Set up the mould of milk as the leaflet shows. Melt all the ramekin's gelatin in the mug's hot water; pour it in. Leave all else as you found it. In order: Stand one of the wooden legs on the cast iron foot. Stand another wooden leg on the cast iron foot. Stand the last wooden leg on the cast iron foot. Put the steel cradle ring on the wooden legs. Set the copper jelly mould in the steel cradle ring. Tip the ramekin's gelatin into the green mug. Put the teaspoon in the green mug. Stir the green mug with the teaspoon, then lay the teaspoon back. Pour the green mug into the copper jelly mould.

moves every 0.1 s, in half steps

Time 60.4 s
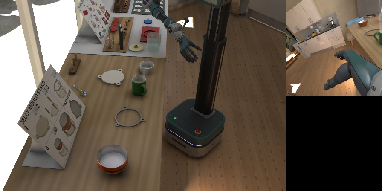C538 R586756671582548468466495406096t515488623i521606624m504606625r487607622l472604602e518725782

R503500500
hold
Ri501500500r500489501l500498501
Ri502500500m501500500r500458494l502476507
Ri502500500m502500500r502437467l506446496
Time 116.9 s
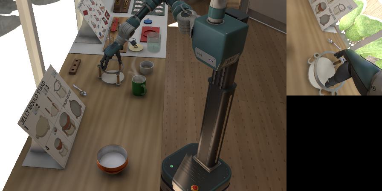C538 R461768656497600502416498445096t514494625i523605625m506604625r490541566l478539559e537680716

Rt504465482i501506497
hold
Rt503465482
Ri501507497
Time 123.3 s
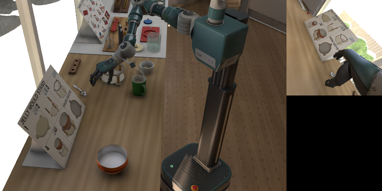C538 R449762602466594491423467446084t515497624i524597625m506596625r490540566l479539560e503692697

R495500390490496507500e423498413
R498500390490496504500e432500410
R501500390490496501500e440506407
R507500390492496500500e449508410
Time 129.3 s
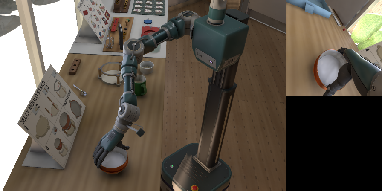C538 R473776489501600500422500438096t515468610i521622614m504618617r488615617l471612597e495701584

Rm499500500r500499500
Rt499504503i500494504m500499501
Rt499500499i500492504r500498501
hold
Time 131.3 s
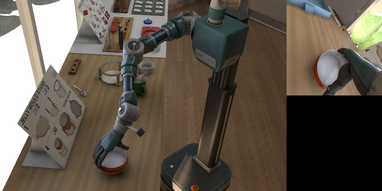C538 R473776489501600500422500437096t515469612i521621615m504617618r488614618l472611598e495701584

hold
Rt501501500r500498501
hold
Rt500498498i500493503r500497501
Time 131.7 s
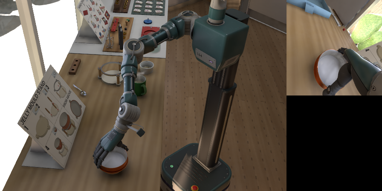C538 R473776489500600499422500438096t516474615i521622614m504618618r487614618l472611598e495701584

hold
hold
Rt499503502i499496503r500500499
hold
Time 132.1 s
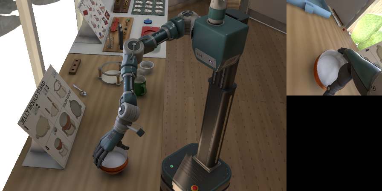C538 R473776489501600500422500438096t515468611i521621615m504617618r488612618l472611598e495701584

hold
Rt500504502r500502500
hold
hold
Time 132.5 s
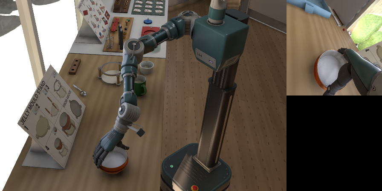C538 R473776489501600500422500438096t515468611i521622615m504617618r487615617l472611598e495701584

Ri500494503r500499500
hold
hold
hold
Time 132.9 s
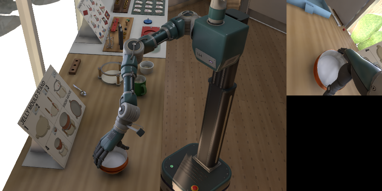C538 R473776489501600500422500438096t515468611i521621615m504617618r487613617l472611598e495701584

hold
hold
hold
hold
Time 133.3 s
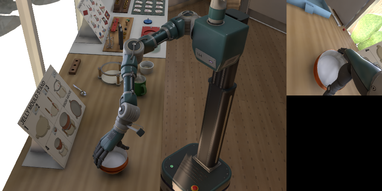C538 R473776489501600500422500438096t515468611i521621615m504617618r487613617l472611598e495701584

Rt500505503i500496502r500501500
hold
hold
hold
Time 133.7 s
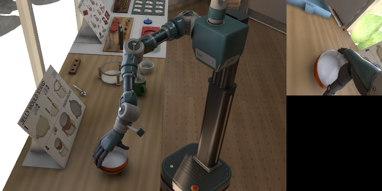C538 R473776489501600500422500438096t515468611i521622615m504617618r487614617l472611598e495701584

hold
hold
hold
hold
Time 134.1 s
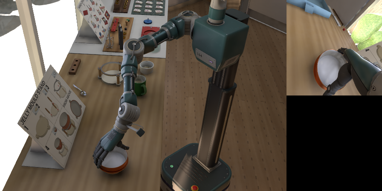C538 R473776489501600500422500438096t515468611i521622615m504617618r487614617l472611598e495701584

hold
hold
hold
hold
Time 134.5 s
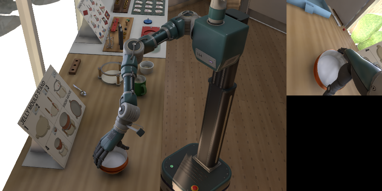C538 R473776489501600500422500438096t515468611i521622615m504617618r487614617l472611598e495701584

hold
hold
hold
hold
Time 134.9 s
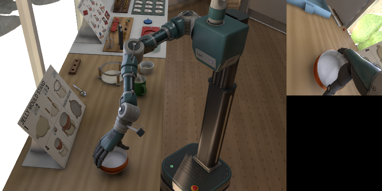C538 R473776489501600500422500438096t515468611i521622615m504617618r487614617l472611598e495701584

hold
hold
R503504500
R503502500
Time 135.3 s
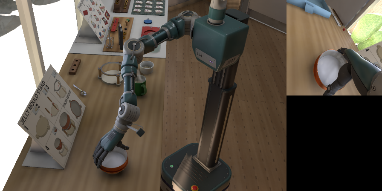C538 R473776489501600500422500438096t515468611i521621615m504617618r487614617l472611598e495701584

R503500500
Rt501505504r500499500
R503498500
R503496500
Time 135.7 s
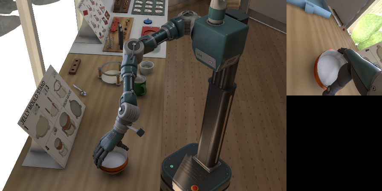C538 R473776489501600500422501438096t516472614i521621615m504617618r487613617l472611598e495701584

hold
Rt499500499
hold
hold
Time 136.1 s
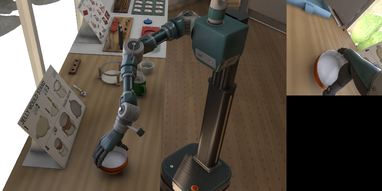C538 R473776489501600500422500438096t515474614i521621615m504618618r487613617l472611598e495701584

hold
Ri500494503m500498501
hold
Rt501500500i499493503m500497501
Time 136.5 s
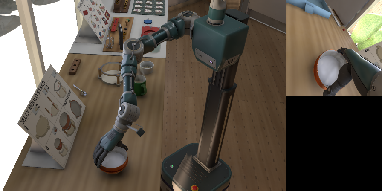C538 R473775489501600500422500438096t515474614i521621615m504617618r487614617l472611598e495700584

Rt501504502i499490505m500495502l500497502
Rt500505503m500494503
Ri499489506
R504500501
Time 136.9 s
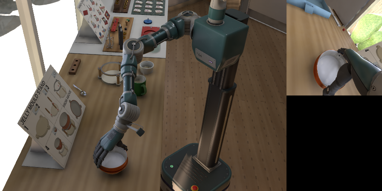C538 R473775489501600500422500438096t516477617i521621615m504617620r487614617l472608600e495700584

R504498501t498504502i500487506m500493502
Rt498505502i500485507r500499500
R504494501
R503492500
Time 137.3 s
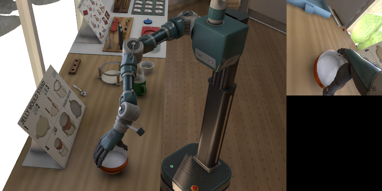C538 R474775489501600500422500438096t516477617i521621616m504616620r487613617l472608600e494700585

R503488500t498507502i499484507m500492502
R503486500
R503486500t497508503i499482507m500491502
R501490501
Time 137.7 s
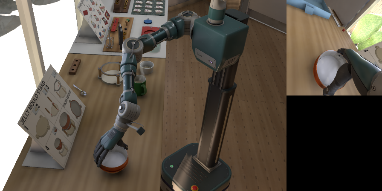C538 R474774489501600500422500438096t515477617i521620616m504616620r487613617l472608600e494699585

Rt498510503i499481507m500490502
R501492501
Rt498512504i499481507m501490502
Rt498512504i499480507m501489502
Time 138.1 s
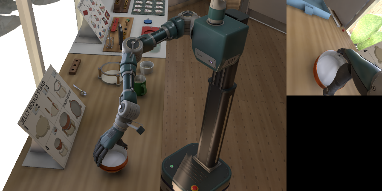C538 R473773489501600500422500438096t515477617i521620616m504616620r487613617l472608600e494699585

Rt498513505i499479508r500499501
R503486500
R503470500t498515505i499478508m500488503
R503454511500502500500t498517506r500498501
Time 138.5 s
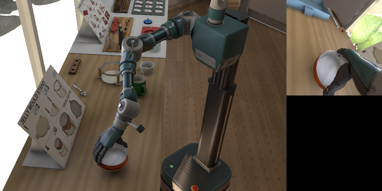C538 R473770489501600500422500438096t515476617i522619617m504615620r487612618l472608600e493698585

R501446533
R499448557500504500500t499519506i498477508m500487502r500497501e466458548
R496458576500504500500
R496472590500506500500t499521506i498476507r500497501
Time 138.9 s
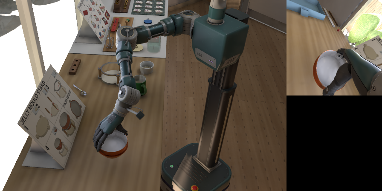C538 R473761501501600499420500440096t516476617i521619617m504614621r487611619l472608600e487690595

R495484595501506501500
R496486593503506500500
R498488592501506499500e475484578
R496488593500506500500t497520506i499475508m500486502r501496501e478482583
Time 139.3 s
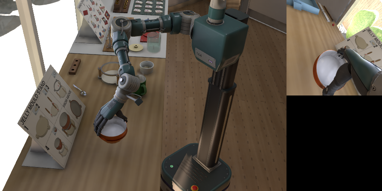C538 R471759520500600499417500444096t516477617i521618616m504615621r487610619l472608600e480687612

R496488593500506500500e482488585
R496488593e488486582
R496490593503504500500
R496488593501506499500
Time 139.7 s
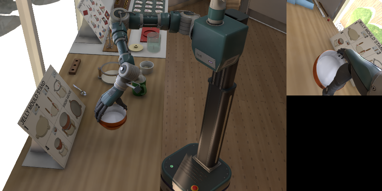C538 R470757540500600500416500447096t516476617i521618617m504614621r487610619l472608600e477684630

R496488593500506500500
R495488592500506500500t496521506i499476508m501487502
R495488592501506501500e510494591
R496488590503506500500e516494588
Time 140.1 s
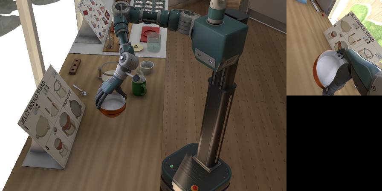C538 R468755559500600499413500450096t516476617i521618617m504614621r487610619l472608600e478684649

R498488592501506499500e522494591
R498488592501506499500t496521506r501495502
R495484592500506500500
R496488593501506501500
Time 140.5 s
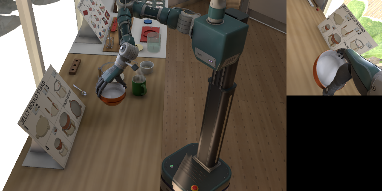C538 R467753578501600500411500454096t516476617i521618617m505614621r487610619l472608600e483683668

R495486592501506501500m500486502r501494502
R495488592500506500500
R496486590500506500500
R496486593500506500500
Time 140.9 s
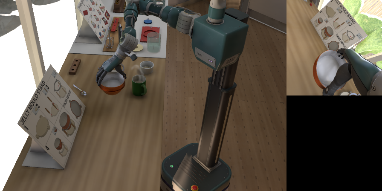C538 R465751597500600500409500458096t516476617i521618617m504614621r487610619l472608600e494686687

R496486590500506500500i499475508r501493503
R495488592500506500500
R496488590501506501500e588530570
R496488593501506501500
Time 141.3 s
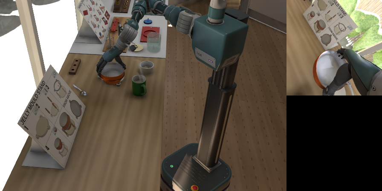C538 R464749616500600500408500462096t516476617i521618617m504614621r487610620l472608600e510691703

R496488590500506500500
R496488593501506499500
R495488592501506499500
R495490592501506501500e586522533
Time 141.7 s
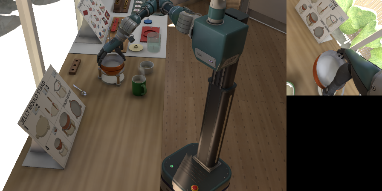C538 R463748636501600500406501465096t516476617i521618617m504614621r487610620l472608600e528696713

R495492592501506501500e582522526
R496500588500506500500e572514519
R498510578500506500500e562508515
R498520558e541504507
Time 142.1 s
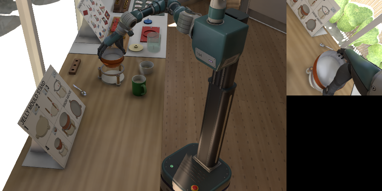C538 R462749653500600500405500469096t516476617i521618617m504614621r487610620l472608600e543699718

R498524533e524504504
R498520513e510504502
R500510503
hold
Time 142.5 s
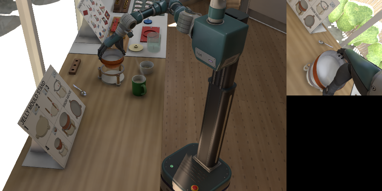C538 R461753656500600500405500469096t516476617i521618617m504614621r487610620l472608600e547700718

hold
Rt495521506m500486503r502492502
hold
R503496497
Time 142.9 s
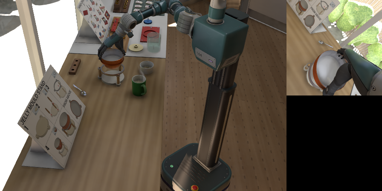C538 R461753656500600500405500469096t516476617i521618617m504614621r488609620l472608600e547700718

R501496496
hold
hold
hold
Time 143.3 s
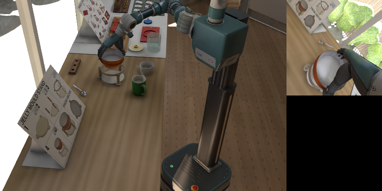C538 R461753656500600500405500469096t516476617i521618617m505614621r488609620l472608600e546700718

R503510500
R503528500
R503544500
R501548499
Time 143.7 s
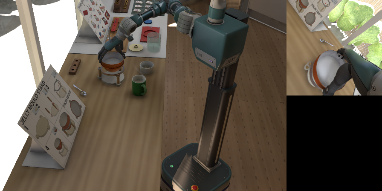C538 R461760656500600500405500469096t516476617i521618617m505614621r488609620l472608600e546700718

R501544499e493504499
R501536499e496510499
R503526497
R503518497
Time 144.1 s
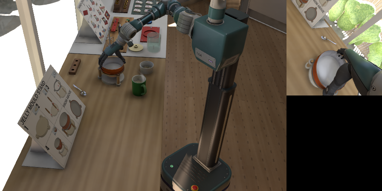C538 R461768656500600500405500469096t516476617i521618617m505614621r488609620l472608600e545701718

R503508497
hold
hold
hold
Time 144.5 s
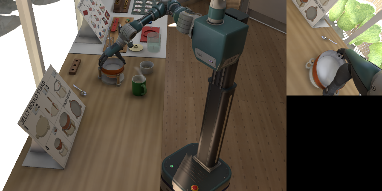C538 R461769656500600500405500469096t516476617i521618617m505614621r488609620l472608600e544701718

R503502500
R501506499
R501508499
R501496499
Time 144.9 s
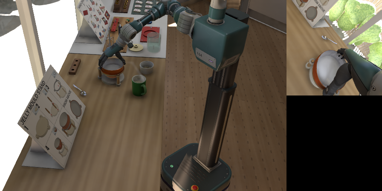C538 R461769656500600500405500469096t516476617i521618617m505614621r488609620l472608600e544701718

hold
hold
hold
hold
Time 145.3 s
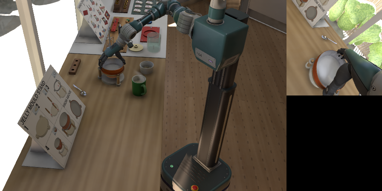C538 R461769656501600500405500469096t516476617i521618617m505614621r488609620l472608600e544701718

hold
R501500499t499512505i499488505m500493502r501496501
Rt499500500i500500501m500500501r500500501
Rt497500499i500501499m500501499r500501499l500501499
